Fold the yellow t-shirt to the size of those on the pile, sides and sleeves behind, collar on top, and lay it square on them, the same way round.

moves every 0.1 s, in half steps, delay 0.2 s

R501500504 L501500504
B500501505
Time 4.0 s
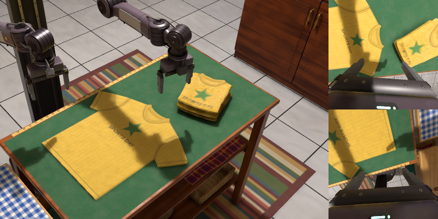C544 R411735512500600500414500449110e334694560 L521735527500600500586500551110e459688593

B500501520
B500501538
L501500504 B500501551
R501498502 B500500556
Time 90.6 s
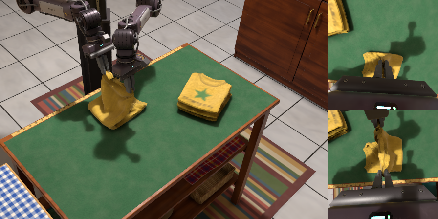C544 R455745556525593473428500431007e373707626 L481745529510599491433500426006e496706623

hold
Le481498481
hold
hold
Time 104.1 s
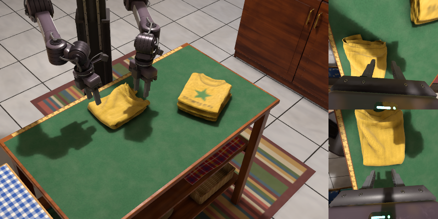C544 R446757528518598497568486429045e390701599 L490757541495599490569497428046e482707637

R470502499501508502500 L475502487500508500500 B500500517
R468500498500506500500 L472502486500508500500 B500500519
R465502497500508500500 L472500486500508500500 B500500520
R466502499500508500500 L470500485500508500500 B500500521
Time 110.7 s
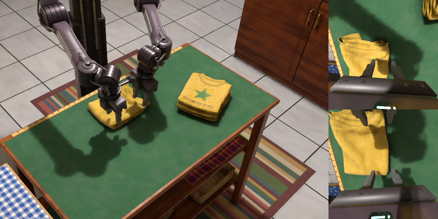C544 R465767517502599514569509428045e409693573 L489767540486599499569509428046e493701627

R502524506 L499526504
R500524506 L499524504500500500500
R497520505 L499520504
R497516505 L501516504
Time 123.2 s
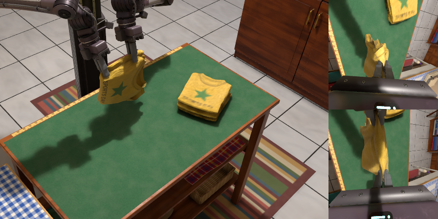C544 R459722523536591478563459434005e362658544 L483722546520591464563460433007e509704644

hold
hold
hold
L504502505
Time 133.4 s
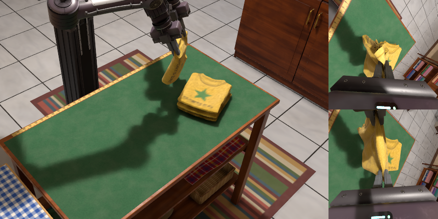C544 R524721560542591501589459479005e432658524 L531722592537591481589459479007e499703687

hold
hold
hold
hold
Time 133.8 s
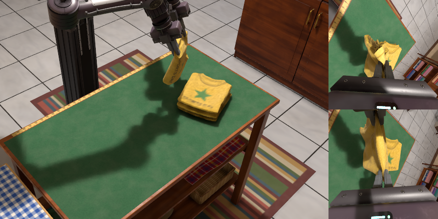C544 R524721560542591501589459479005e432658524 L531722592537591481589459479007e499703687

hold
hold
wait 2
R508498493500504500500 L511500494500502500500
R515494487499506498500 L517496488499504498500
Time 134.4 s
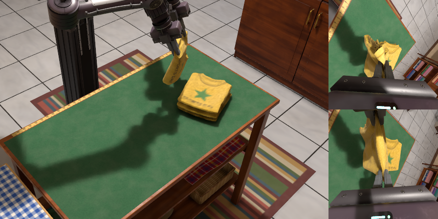C544 R524721560542591501589459479005e432658524 L531722592537591481589459479007e499703687

R520492483499508496500 L522492484499506498500
R522490482499510496500 L527492485499508498500
R523488480497510497500 L528492482497508497500
R525488479497512497500 L528492482497508497500
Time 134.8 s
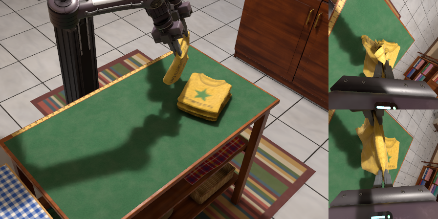C544 R526720557544590499587458475005e432658524 L533721590538590480588458477007e499703685

R527490479499512496500 L532492481499510496500
R528494476499512496500 L533490479499510496500
R528496476497510497500 L535492478499510496500
R530500477497508497500 L535494480499510496500
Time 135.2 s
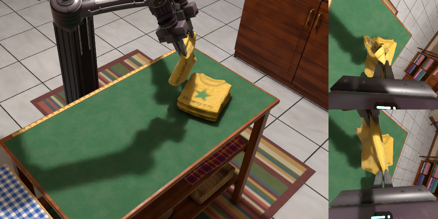C544 R530717553546589494584455468005e434657524 L539718585538589476585456471007e499703681

R533502479499506496500 L537498479499508496500
R535502480499502496500 L540500480499506496500
R539502479497500497500 L542500480499504496500
R540502480497500497500 L544500481497500497500
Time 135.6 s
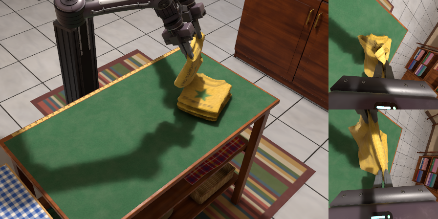C544 R536716547548587490580452464005e437657525 L546716580539588472581453465007e500702675

R542502482499500496500 L547502482497500497500
R543502484499500496500 L549502482498500494500
R546502485499500496500 L549502482
R547504484497500497500 L549504484499500496500
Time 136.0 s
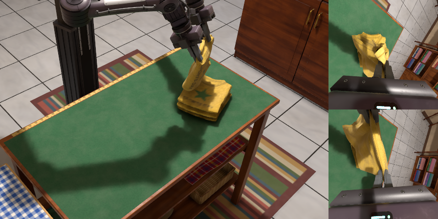C544 R544716543550586489579450465005e441657526 L555716575540587470580451464007e504700671

R547502484496500495500 L549502484496500495500
R547502484 L551502483
R546502487499500496500 L549502484499500496500
R546502487498500494500 L547502484498500494500
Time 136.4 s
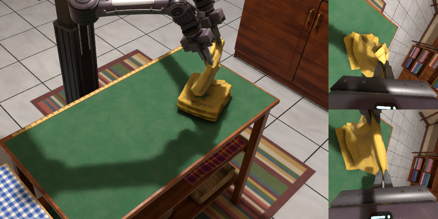C544 R554716539552584488578447466005e447657529 L565716570543585469578448465007e509697667

R546502485 L547502484
R544502486499502496500 L547502484497500497500
R542504488499500496500 L546502485496500495500
R540506487497500497500 L542504486
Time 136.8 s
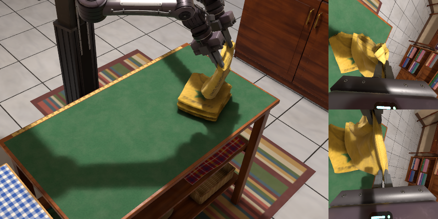C544 R564716535554583487576445466005e454656532 L575716566545583469576445465007e514693663

R537506486497500497500 L540506487499500496500
R535508486 L539508485499500496500
R534512489499500498500 L537512486
R532516489499500498500 L534514487499500498500
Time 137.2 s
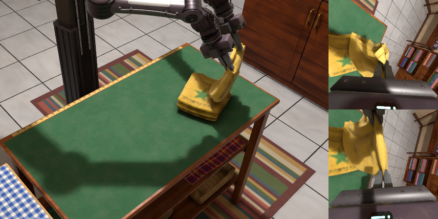C544 R572717532556581486575443467005e459655536 L584716563548582467575443466007e518688660

R530518488499500496500 L530516490499500496500
R528518491 L530518490
R527518491 L528518491
R525516492 L525516492497500499500
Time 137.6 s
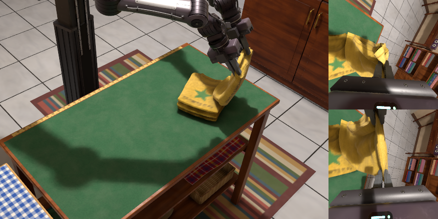C544 R579719529558580486574441467005e465655541 L592719559549581467574441467007e521684656

R523514492499500498500 L523516492
R519512494 L519516494499500498500
R511508496 L511508496
L504504501
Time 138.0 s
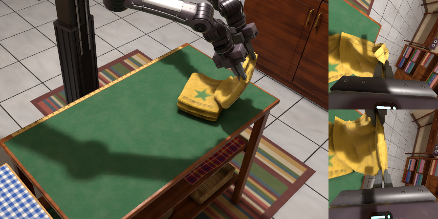C544 R584722527558580486573441467005e471654547 L597722557550580466573441467007e523680653

hold
hold
R503504501
hold
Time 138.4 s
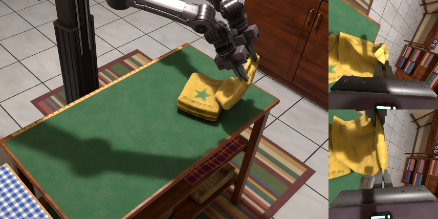C544 R585723526559580486573440467005e472654549 L598723556550580466573440467007e524679652

L504504501
L506506498
L504504499
hold
hold
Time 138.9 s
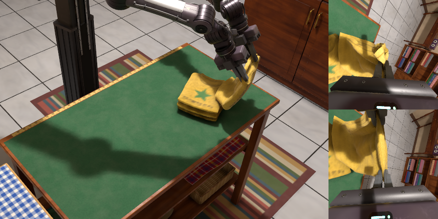C544 R585723526559580486573440467005e472654549 L599724556550580466573440467007e524678651

hold
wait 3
R501512502 L499508503
R499520503 L493514504
R497526503497502499500 L492520507
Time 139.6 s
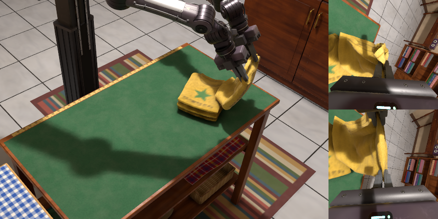C544 R585723526559580486573440467005e472654549 L599724556550580466573440467007e524678651

R497526503 L490520508
R493528504 L488522508
R491528505 L485522507497500499500
R489526506 L484520508
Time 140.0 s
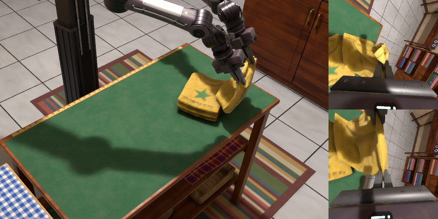C544 R583728527559579484573440467005e471656549 L596727557550580466573440467007e523681653

R488524508 L482518510
R486518509 L481516513
R484512508 L480514511
R482510510e474502473 L478512511
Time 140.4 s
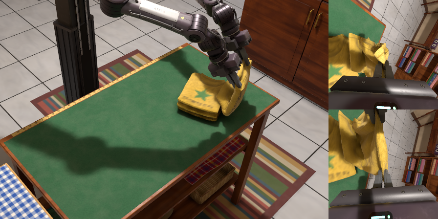C544 R580733528559579484573440467005e468660547 L592731559551579466573439467007e521684657

R480508511 L478510511
R478506511 L477510514
R477508512 L477510512
R475506513 L477508512
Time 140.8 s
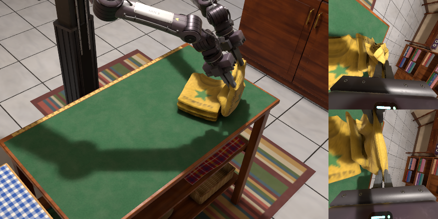C544 R576735530559579484573439467005e463661543 L587733561551579465573439468007e519688661

R474506511 L478508511
R476506510 L480506511
R478504511 L482506510
R480504511 L484504509
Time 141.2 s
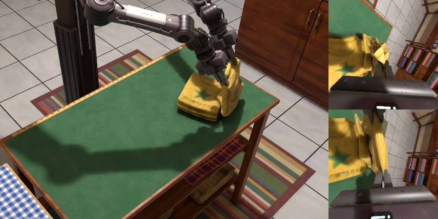C544 R569735533559579484573439467005e457663538 L581734564551579465573439467007e517691665

R484504509 L486504509
hold
R501504502
hold
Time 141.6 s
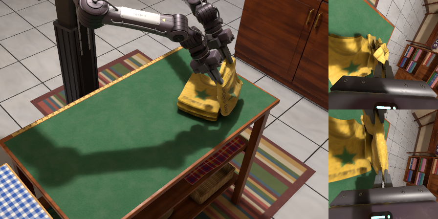C544 R565735535559579484573439467005e452664535 L577734566551579465573439467007e515693669

hold
hold
hold
R504504499
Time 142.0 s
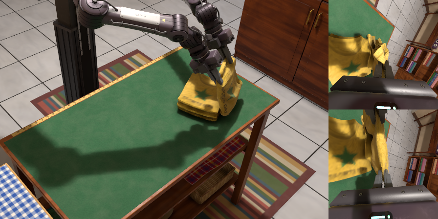C544 R565736535559579484573440467005e452664535 L578734566551579466573439467007e515693669

R508506497 L502502499
hold
hold
hold
hold
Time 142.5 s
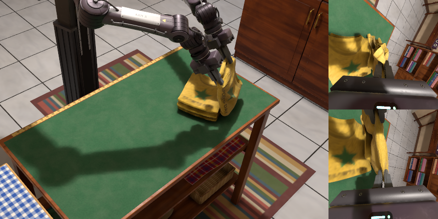C544 R565736535559579484573440467005e452664535 L577734565551579465573439467007e515693668

hold
R497506503 L497506503
R489508506 L490508508
R484508508499500498500 L484512509
R480510509 L480512511499500498500
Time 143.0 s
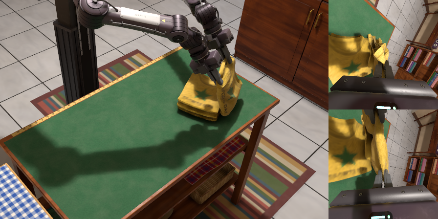C544 R564736535559579484573440467005e452664535 L577734566551579465573439467007e515694669

R478512509 L480514511
R478512511499500498500 L480514511499500498500
R478514511 L478516511
R477516512 L477518514499500498500e492508513
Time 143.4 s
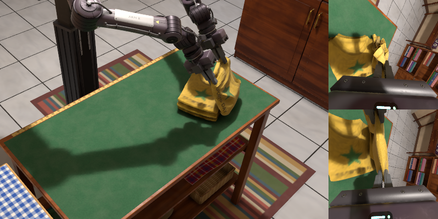C544 R559738537560578484572439467005e447665533 L572737568551578465572439468007e514695672

R475516513499500498500 L475520513
R475518513 L475520513499500498500
R475520513499498498500 L477520512
R477520512 L477522514499500498500
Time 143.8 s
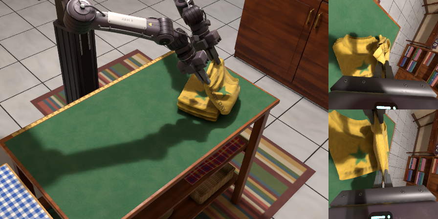C544 R553741540561578484571438468005e442667531 L566740571552578465571438468007e512697677

R477522512499500498500 L478522511
R476522510 L478524511499500496500
R477524512497500497500 L478526511
R478524511 L478526511
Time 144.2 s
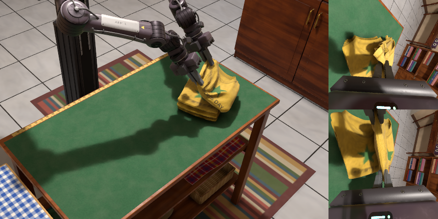C544 R547744543562577484570436468005e436668530 L560744573553577465570436468007e512698681

R478524511499500498500 L480526511497500499500
R480524511499500498500 L482526510
R482524508499500498500e481498494 L482524510499500498500
R484526508499500498500 L484524509499500498500
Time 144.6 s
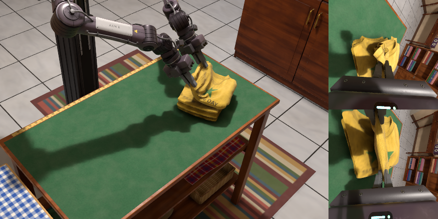C544 R542749545563575483569435469005e432670530 L555749576555575464569435469007e512698685

R485524507 L488524508499500498500
R486522509499500498500 L490522508499500498500
R490518508 L489520506499500498500
R491516505 L491518505
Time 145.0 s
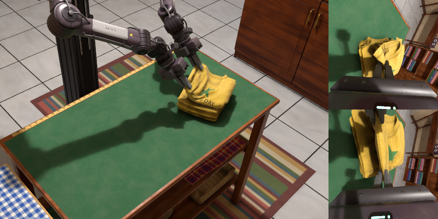C544 R538754547564574483568434469005e430671530 L551754578556575463568434469007e512698686

R496512501
hold
hold
hold
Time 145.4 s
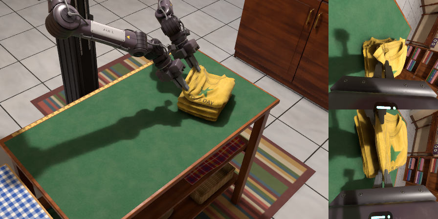C544 R536756548565574482568433469005e428672530 L549756578556574463568433469007e512698687

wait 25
R501506502 L501506502
R499508503497500499500 L499508503499500498500
R497510503 L497510503
R495510504499500498500 L497510505499498498500
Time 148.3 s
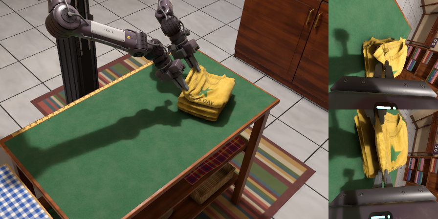C544 R535757548565574482568433469005e428672530 L549756578556574463568433469007e512698687

R492510503 L496512506
R494510502 L495512504499500498500
R497510503499500498500 L497510503
R499510503 L499508503
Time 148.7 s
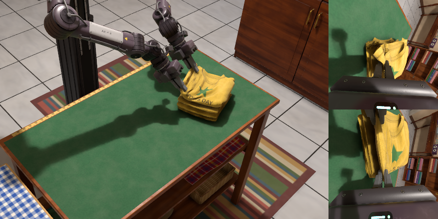C544 R534758549566573482567432470005e427673530 L547758579557573463567432470007e512698687

L501506502
hold
L503504501
hold
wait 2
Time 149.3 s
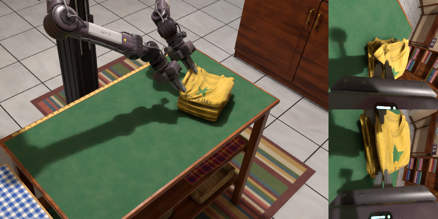C544 R533759549566572482566432470005e427673530 L546759580558573463567432470007e512698687

R500504500500500500527 L503502501498500501525
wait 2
R502502499
R498500501 L501500502
R495496504 L496496506
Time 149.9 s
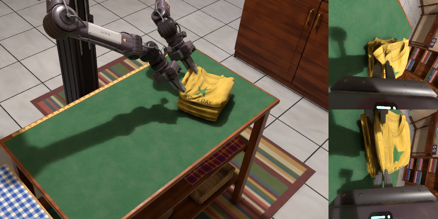C544 R533759549567572482566432470005e426673530 L546759580558573462567432470018e512698687

R491494505 L492494507
R489492506 L490492508
R487490504 L490490508
R487488506 L488490508
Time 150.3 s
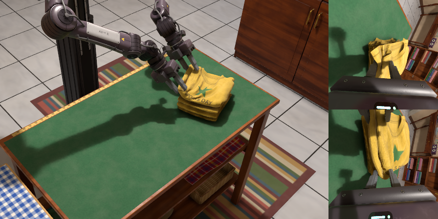C544 R531758550567572482566431470032e425672530 L545758581558573462567432470032e512698689

R485486505 L487488511
R483486506 L485486511
R482484508 L483484512
R480482509501500502500 L481484513
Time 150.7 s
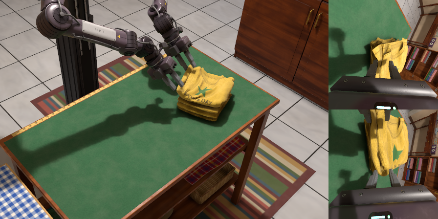C544 R527755551567572482566431470032e421671528 L542755582558573462567432470032e513697691

R477480508 L481480513
R477482508 L481480513
R487490504 L490490509
L499500504
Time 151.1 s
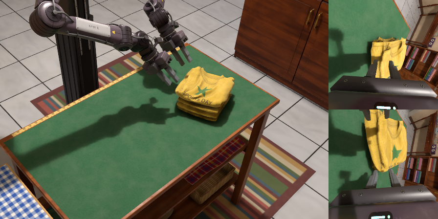C544 R522750552566573482567432470032e417668526 L537750585558573462567432470032e515696693

hold
hold
hold
R503502501
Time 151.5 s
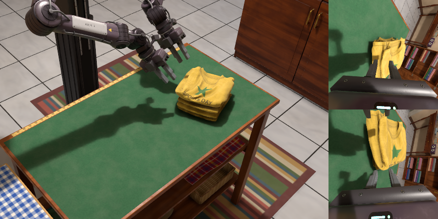C544 R520748553566573482567432470032e415667526 L535748587558573462567432470032e516695694

R503502501498500501505 L502504499500500500505
R504502499 L505500496501500502500
R505498496501500502512 L510494492502500506512
R508494491504500505500 L513488489503500508500
